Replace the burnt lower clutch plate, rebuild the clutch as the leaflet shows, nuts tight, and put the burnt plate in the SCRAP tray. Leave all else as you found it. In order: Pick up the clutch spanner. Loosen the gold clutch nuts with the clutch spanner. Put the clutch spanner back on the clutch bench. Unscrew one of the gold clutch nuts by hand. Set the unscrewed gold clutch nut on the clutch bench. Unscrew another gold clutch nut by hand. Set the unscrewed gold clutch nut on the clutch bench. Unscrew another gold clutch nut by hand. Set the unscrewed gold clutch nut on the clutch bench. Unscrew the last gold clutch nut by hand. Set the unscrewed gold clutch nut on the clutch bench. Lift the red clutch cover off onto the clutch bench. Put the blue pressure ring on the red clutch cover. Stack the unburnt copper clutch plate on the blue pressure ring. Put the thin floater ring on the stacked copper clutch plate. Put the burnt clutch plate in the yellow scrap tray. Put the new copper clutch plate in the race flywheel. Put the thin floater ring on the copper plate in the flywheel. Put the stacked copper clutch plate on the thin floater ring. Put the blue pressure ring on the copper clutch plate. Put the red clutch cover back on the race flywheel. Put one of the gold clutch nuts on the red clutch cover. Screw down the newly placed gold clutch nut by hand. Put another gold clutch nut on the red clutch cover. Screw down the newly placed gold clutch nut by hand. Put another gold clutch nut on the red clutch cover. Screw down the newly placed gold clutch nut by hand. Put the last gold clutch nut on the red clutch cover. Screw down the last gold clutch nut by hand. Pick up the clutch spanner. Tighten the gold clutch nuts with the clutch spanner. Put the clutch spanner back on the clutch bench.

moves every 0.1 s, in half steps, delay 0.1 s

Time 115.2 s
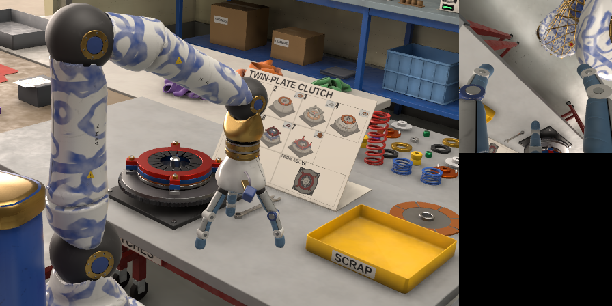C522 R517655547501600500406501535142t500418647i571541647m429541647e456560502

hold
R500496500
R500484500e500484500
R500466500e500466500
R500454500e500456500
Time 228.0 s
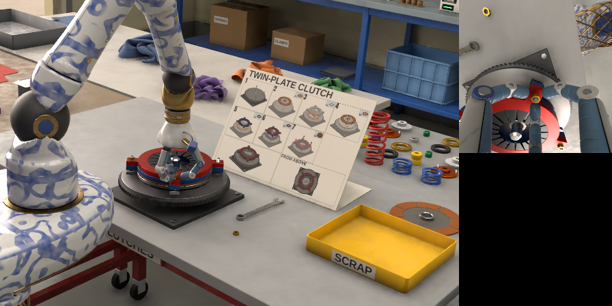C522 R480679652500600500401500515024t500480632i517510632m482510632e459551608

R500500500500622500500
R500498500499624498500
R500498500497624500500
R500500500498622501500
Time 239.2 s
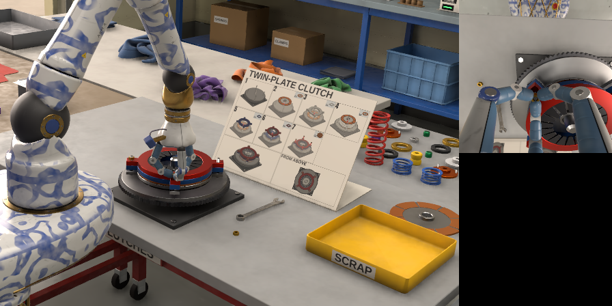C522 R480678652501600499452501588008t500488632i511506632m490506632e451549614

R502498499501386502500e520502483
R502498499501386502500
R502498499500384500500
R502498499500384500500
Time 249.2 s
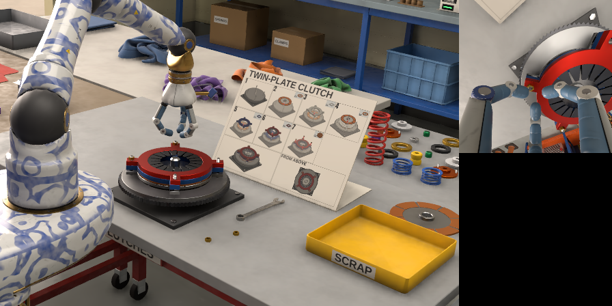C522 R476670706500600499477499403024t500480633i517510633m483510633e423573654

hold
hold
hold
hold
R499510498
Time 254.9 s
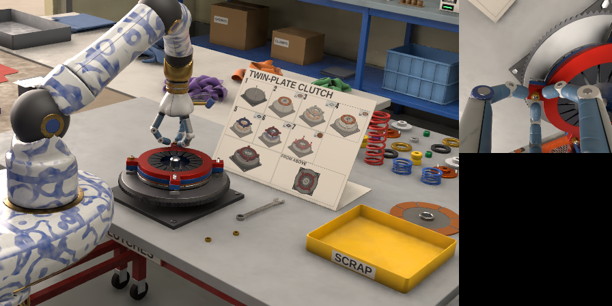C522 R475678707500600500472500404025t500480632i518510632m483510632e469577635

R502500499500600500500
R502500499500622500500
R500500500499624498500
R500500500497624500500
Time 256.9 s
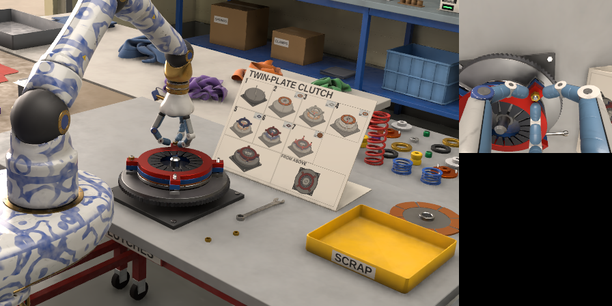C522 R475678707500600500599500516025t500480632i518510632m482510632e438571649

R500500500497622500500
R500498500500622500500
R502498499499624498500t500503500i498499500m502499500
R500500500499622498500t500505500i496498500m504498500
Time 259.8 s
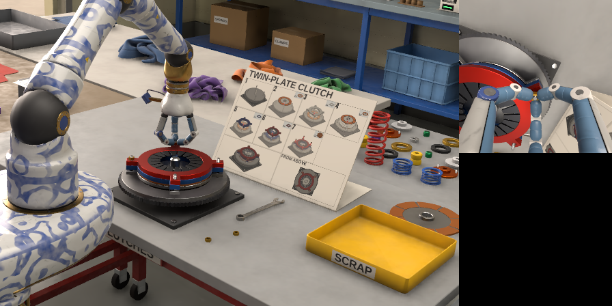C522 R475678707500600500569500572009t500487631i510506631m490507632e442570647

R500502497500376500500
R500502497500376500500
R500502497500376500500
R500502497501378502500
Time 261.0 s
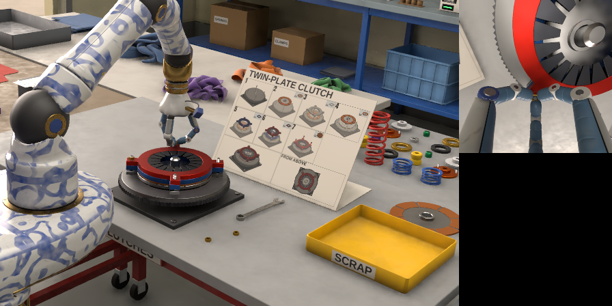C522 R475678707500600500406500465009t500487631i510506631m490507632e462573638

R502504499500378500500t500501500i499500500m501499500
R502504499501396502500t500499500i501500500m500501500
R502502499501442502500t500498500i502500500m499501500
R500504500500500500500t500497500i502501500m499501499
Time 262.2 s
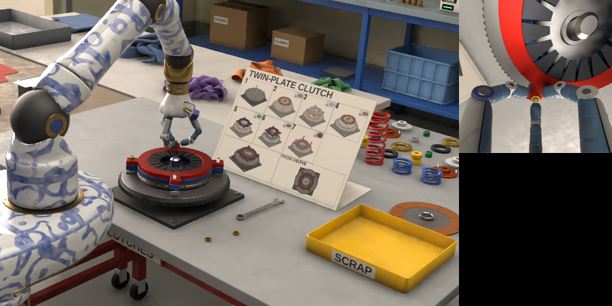C522 R475679707500600501400500502024t500480632i517510632m482511632e460572639

R500498500497622500500
R500500500499622498500
R500500500499622498500
R500500500500622500500
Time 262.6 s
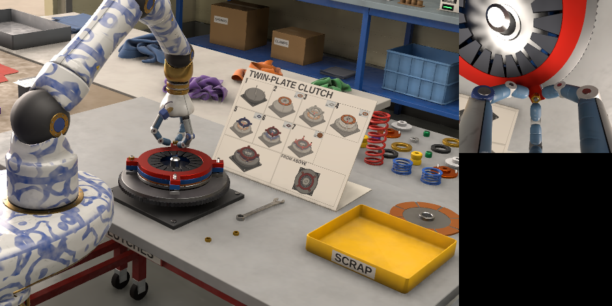C522 R475678706500600500440500580024t500480632i517510632m482511632e453571642

R500498500500622500500
R500498500497622500500
R500500500497622500500
R500500500499624498500
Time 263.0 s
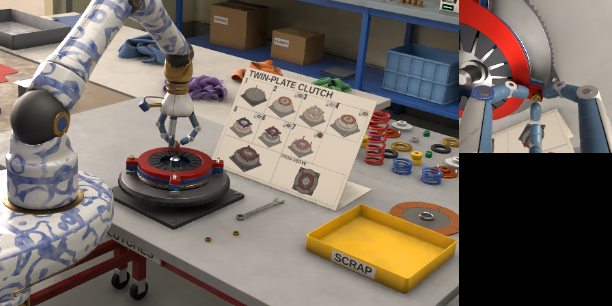C522 R475678707500600500524500597024t500480632i517510632m482511632e446570646

R499500498499624498500
R499498498500622500500
R500500500500622500500
R502500499499622498500
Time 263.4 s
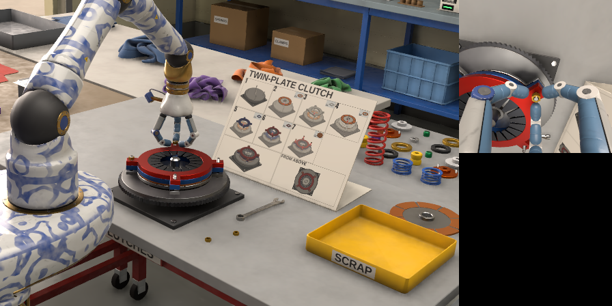C522 R475678707499600500591500541024t500480632i517510632m482511632e440571649

R500500500499622498500
R500498500499622498500
R500498500499624498500
R500500500499624498500t500505500i496498500m503498500e463514519
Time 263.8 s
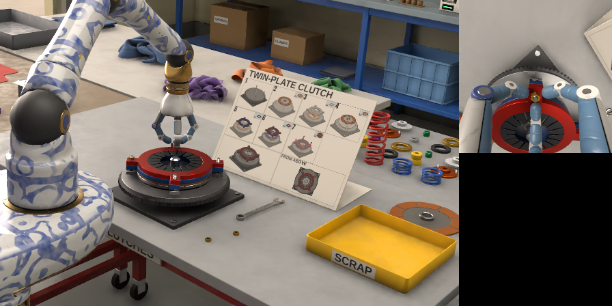C522 R475678707500600500589500455024t500480632i517510632m482511632e433572652

R500500500499624498500m504497500
R500500500500622500500t500505500i496498500
R502500499500622500500t500504500i496497500m504497500
R500498500499604498500t500501500i496497500m504498500
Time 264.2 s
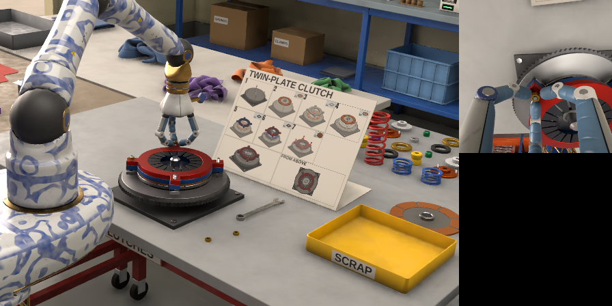C522 R475678707500600500520500402016t500485632i514508633m486508632e426575655

R500500500499558498500t500498500i496497500m504498500
Rt500500499i499500500m501500500
R500500500500502500500t500502499i497499498m503498498
R500500500t500505498i495497496m505497496
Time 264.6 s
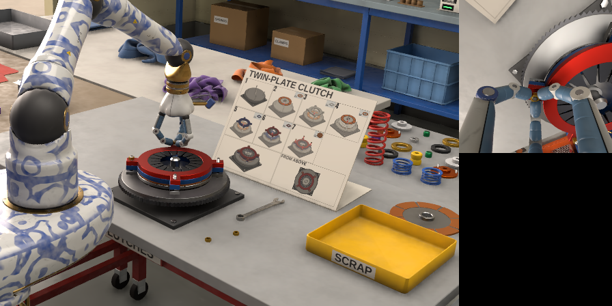C522 R475678707500600500472500404012t500484632i511506633m488507633e423577657

Ri494497495m506496495
R500500500500480500500i495498497m505497497
R500500500500434500500i496498497m504498497
R500498500501396502500
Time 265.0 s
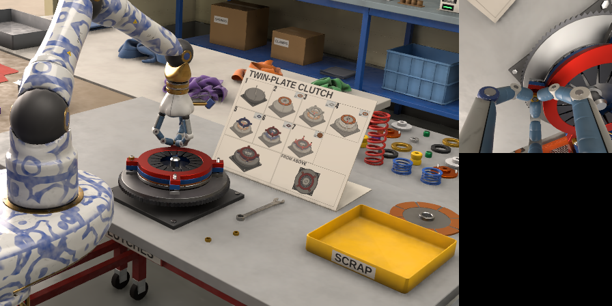C522 R475678707500600500477500403009t500487632i510506632m489506632e423577657

R500500500501380502500t500503498m505498497
R500500500500378500500i495497496m506497496
R500500500500376500500t500504497i494497496
R499500498501376502500t500504498e526490487
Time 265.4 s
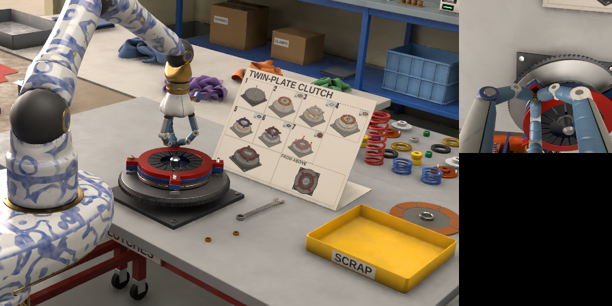C522 R475678707500600500555500416009t500487631i510506632m489507632e429574654

R499498498501376502500
R499500498501378502500
R500500497501378502500
R502500499501378502500
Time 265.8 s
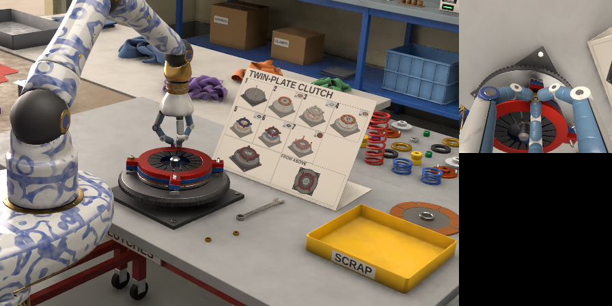C522 R475678707500600500600500491009t500488631i511506632m490507632e435572651

R502500499501376502500
R500500497501376502500
R500500497501378502500
R502500499500378500500
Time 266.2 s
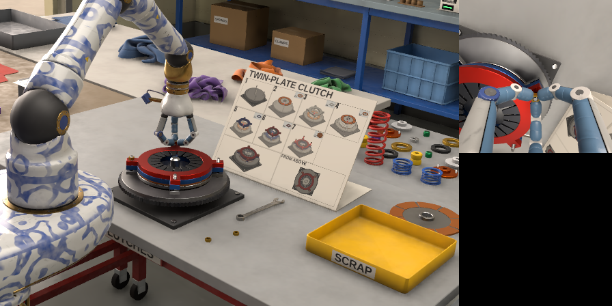C522 R475678707500600500569500572009t500488631i511506632m490507631e442570648

R502500499500376500500
R502500499501378502500
R502500499501378502500
R500500500501378502500
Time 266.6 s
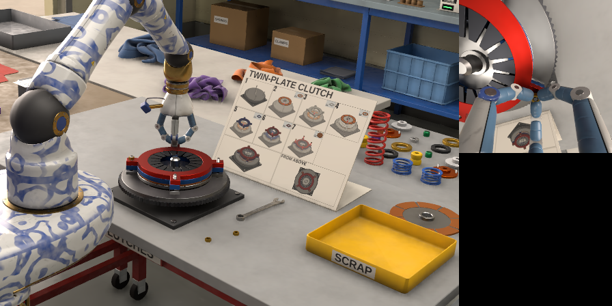C522 R475678707500600500487500599009t500488631i511506632m490507631e449570644

R500502500501376502500
R502502499501376502500
R502500499501378502500
R500500500503378500500
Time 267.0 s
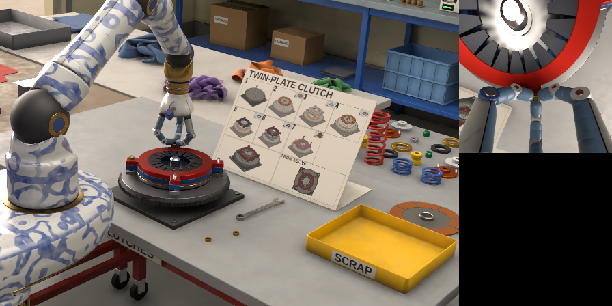C522 R475678707500600500414500551009t500488631i510506632m489507632e456571641

R500502500503378500500
R500502500500376500500
R500502500500376500500
R500502500501378502500t500502499i496498498m503498499
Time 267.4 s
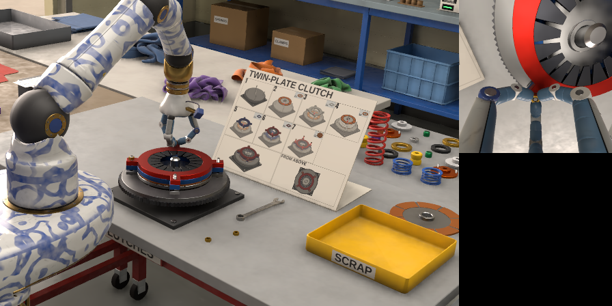C522 R475678707500600500406500465009t500488631i510506632m489507632e463574638

R500502500501378502500t500501500i499500500m501500500
R500502500501396502500t500499500i501500500m499500500
R500502500501440502500t500498500i502501500m499501500
R500502500500498500500t500498500m499501500
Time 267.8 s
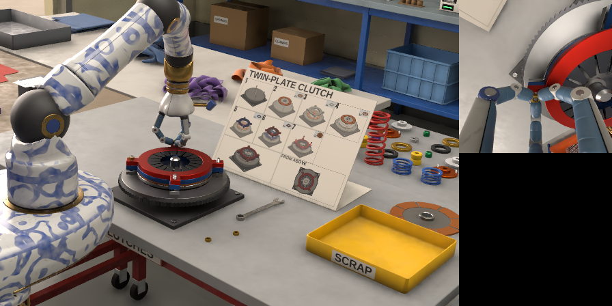C522 R475678707500600500464500407010t500487632i511507632m488507632e469577635

R499500498500562500500t500497500i502501500m498502500
R499498498500606500500t500495500i505503500m495503499
R500498500499622498500m496502500
R500500500499624498500t500497501
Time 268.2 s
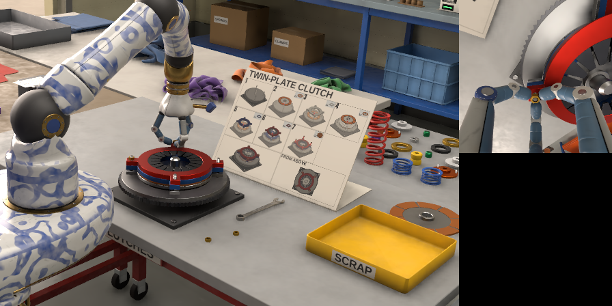C522 R475679706499600500436500423017t500483632i513508632m486509632e467575636

R500500500499624498500i502501501
R500498500500624500500t500499501m499500501
R500498500498624501500
R500500500497622500500
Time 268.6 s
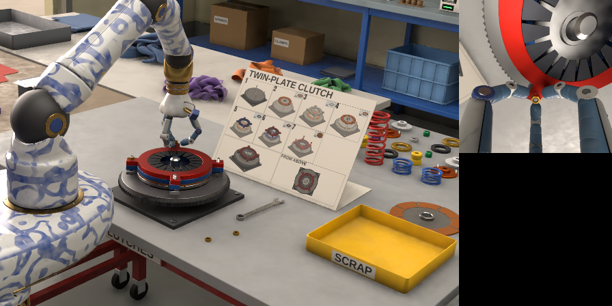C522 R475678707500600501400500503024t500480633i517510633m483510632e460572639

R500498500499622498500e461492519
R497498500499622498500
R496500498498622501500
R500500500500624500500
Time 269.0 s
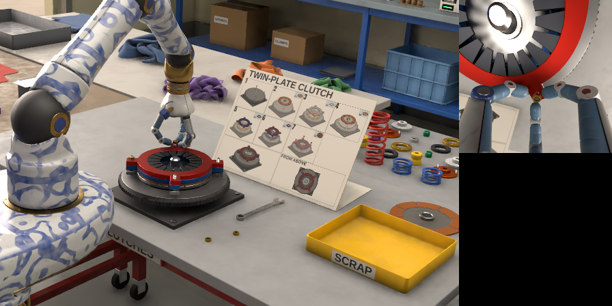C522 R475678707500600500439500580025t500479633i517510633m483510633e453570643

R502500499499624498500
R500498500497622500500
R500498500499622498500
R500500500499622498500
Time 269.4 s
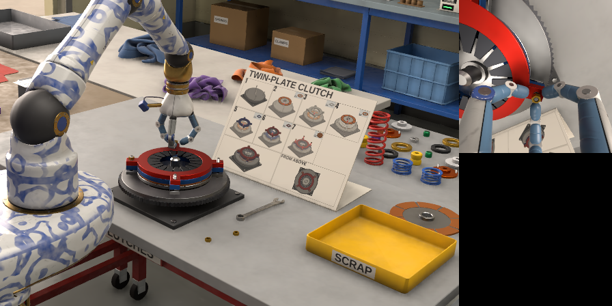C522 R475678707500600500525500597024t500480633i517510633m483510633e446570646

R499498498500622500500
R500498500500622500500
R502498499499624498500
R500500500499624498500
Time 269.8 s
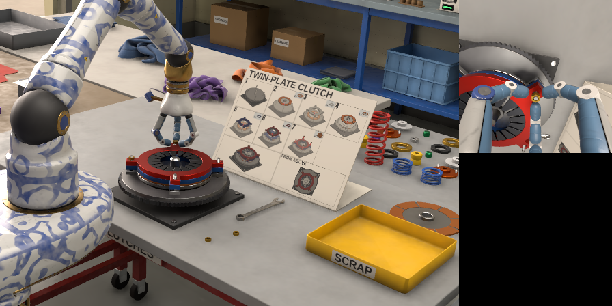C522 R475678707500600500591500541024t500480633i517510633m483510633e440570649

R500500500499624498500
R500500500500622500500
R500500500500622500500
R500500500499622498500t500505500i496497500m504498500
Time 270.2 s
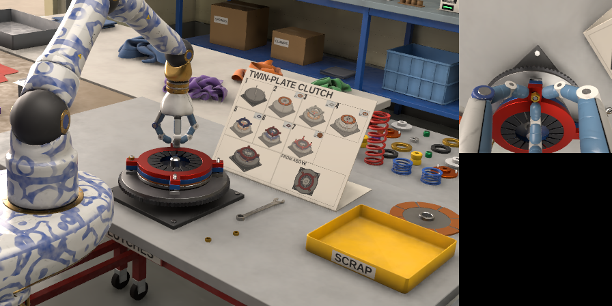C522 R475678707500600500589500454024t500480633i517510633m483510633e433572652

R500498500499622498500m505497500
R500498500499622498500t500505500i495497500
R502500499499624498500t500504500i495497500m505497500
R502500499500604500500t500504500i495497500m505497500e471518515
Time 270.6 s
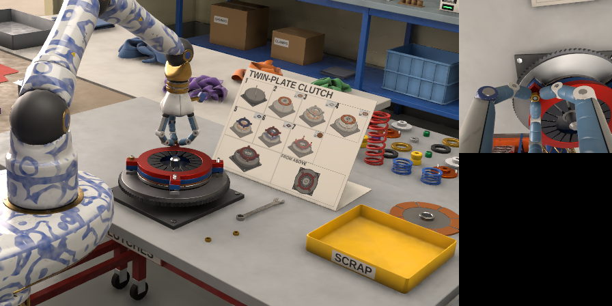C522 R475678707500600500520500402015t500485633i514508633m487508633e427575655

R500500500500558500500t500499500i495497500m500500499
R500500500500518500500t500501498i497499498m503497497
Rt500503497i495498495m506496495
Rt500504497i495498495
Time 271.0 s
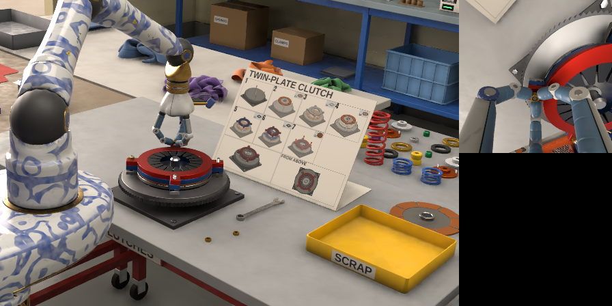C522 R475678707500600500472500404011t500485633i510506634m488508633e423577657

R500498500500482500500t500504497i494497495m507496495
R500498500500440500500i494496495m507496494
R500498500500402500500t500504498
R500498500500386500500t500505497i492496494m508495494
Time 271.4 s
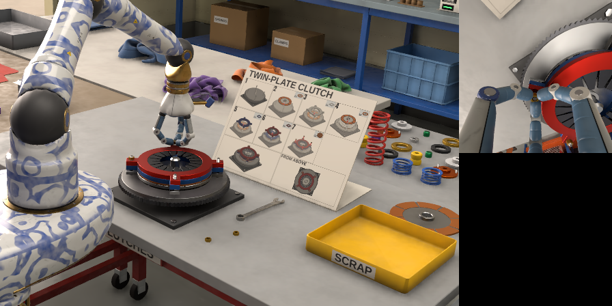C522 R475678707500600500490500400009t500487632i510506632m489507632e424577656

R500498500501384502500t500506497m509495494
R500498500501384502500t500506496i491496493m510494493
R499498498501384502500t500506496
R499498498501384502500
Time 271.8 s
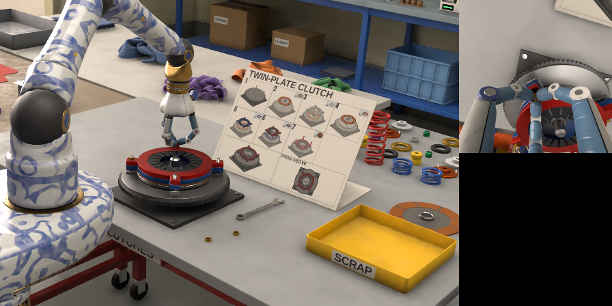C522 R475678707500600500567500426008t500487632i510505632m490507632e430574653

R499498498501386502500m509494494
R499498498503384500500
R499498498503384500500
R499498498500384500500
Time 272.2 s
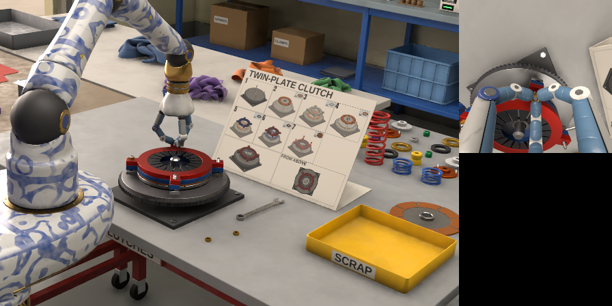C522 R475678707500600500600500501008t500487631i510505632m490507632e436571650

R500498497500386500500
R500498497501386502500
R500498497501386502500
R500498497500384500500
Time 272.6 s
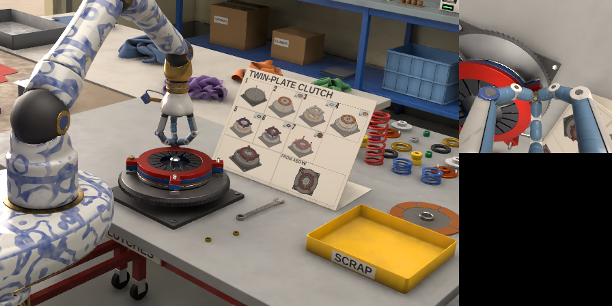C522 R475678707500600500566500575008t500488631i510505632m490507632e443570647

R500498497500384500500
R500498497501386502500
R500498497501386502500
R500500497501384502500
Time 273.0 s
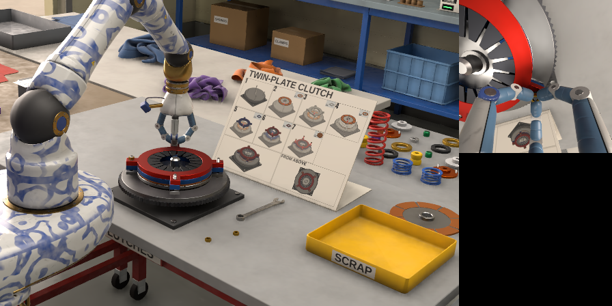C522 R475678707500600500488500599008t500488631i510505632m490507632e449570644

R502500499500384500500
R502498499500384500500
R502498499501386502500e525504489
R502500499501386502500i491496494m509494492
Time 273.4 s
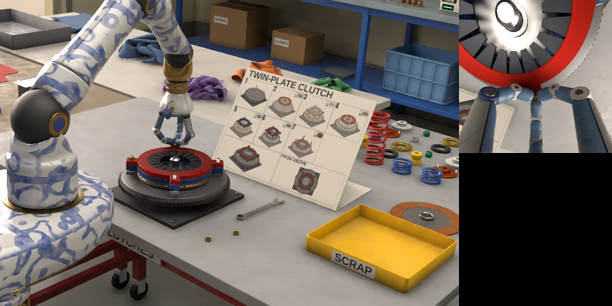C522 R475678707500600500418500557008t500488631i510505632m490507632e455571641

R502500499501384502500
R502498499500384500500
R502498499502386499500
R502500499503386500500
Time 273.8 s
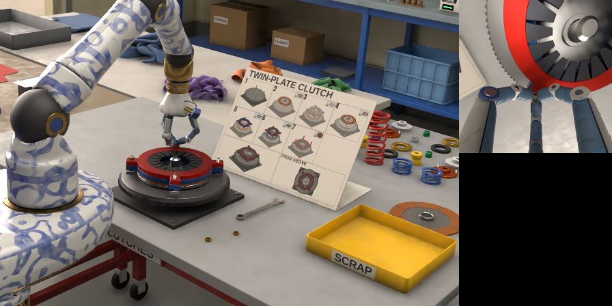C522 R475678707500600500403500476008t500488631i510506632m490507632e461573639

R502498499501386502500
R500500500501384502500
R500498500501400502500
R500496500500444500500
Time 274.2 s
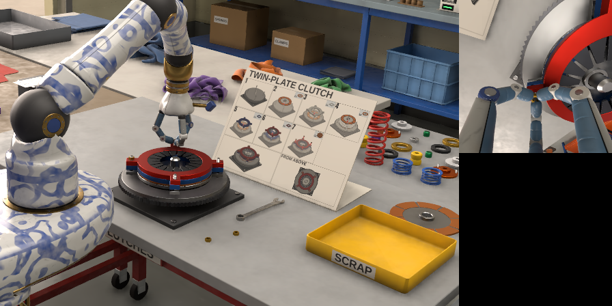C522 R475678707500600500452500412008t500488631i510505631m490507631e467575636

R500494500
R500494500t500505497i492497496m508494494
R499494498t500503498i494498498m506495496
hold
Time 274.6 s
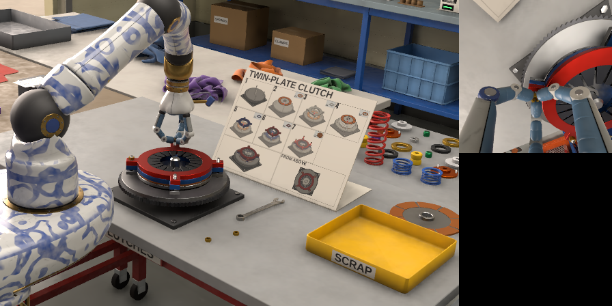C522 R475677707500600500476500403008t500488631i510505632m490507631e469576635

R500498500i493498496
hold
hold
R502482499
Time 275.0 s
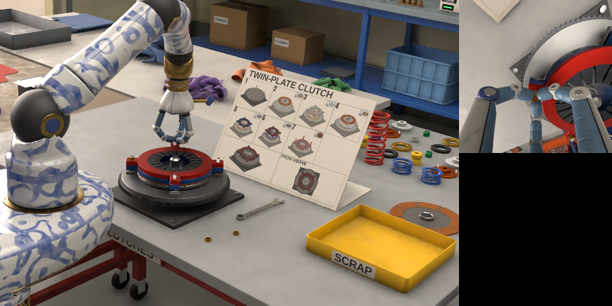C522 R475676706500600500475500403008t500487631i510505633m490507631e469576635

R505466493500506500500
R520466477500536500500
R535478458500572500500
R549490444500596500500i493498495
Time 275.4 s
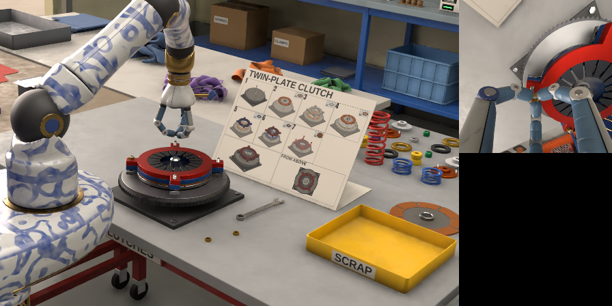C522 R477672704500600500465500406008t500487631i510505632m490507631e468572632

R556498437498606501500t500505497i492497495m508495494
R559502434498610501500t501506496i491497494m509494493
R561504433497610500500
R558502433497610500500
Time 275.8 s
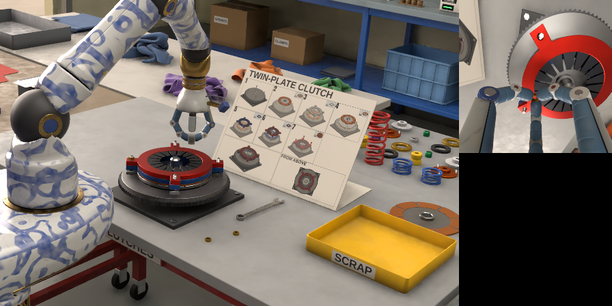C522 R488671692500600501411500455008t500487631i510505632m490507631e467565625

R558502433497610500500
R559504434499610498500
R558504436499610498500
R555508435498610501500
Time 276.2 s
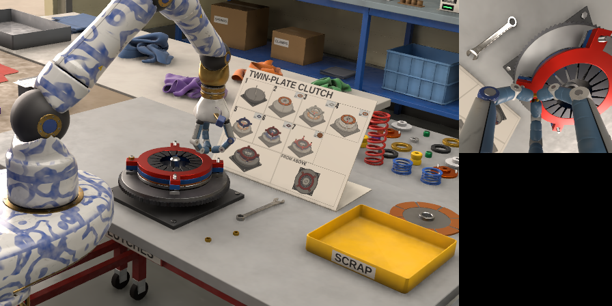C522 R500671677500600500406500533008t500487631i510505632m490507631e466561620

R556514437498610501500
R559526434497610500500
R559536434497608500500
R560548431499610498500t501506497i490496494
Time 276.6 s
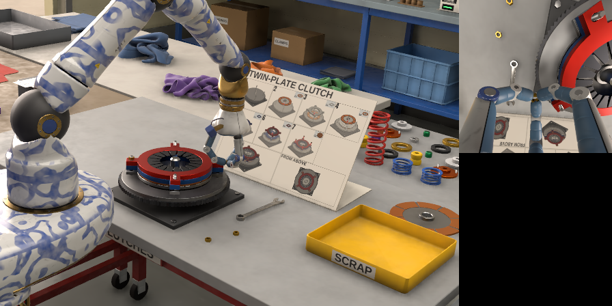C522 R512675664499600500459500591008t500487631i510505632m490507631e467561619

R560558431499610498500
R558566433499610498500
R556568437499606498500
R550566445499594498500
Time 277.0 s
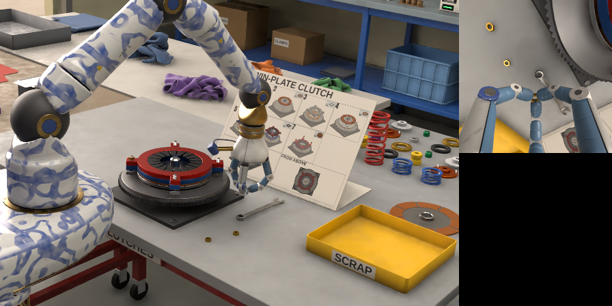C522 R525686649499600500537500593008t500487631i510505632m490507631e474568620

R538562456499576498500
R522550473500544500500
R509538489
R502520499t501505497i492497495m507495495
